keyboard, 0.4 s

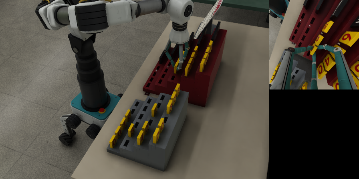R 149 847 1018, 0 100 1, 92 0 -38, 16, tips 0 -11 200, 13 9 199, -14 8 199. Base. Camera 1772, -4 70 72, 100 5 0

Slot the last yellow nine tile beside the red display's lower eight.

> a1 f3 x15
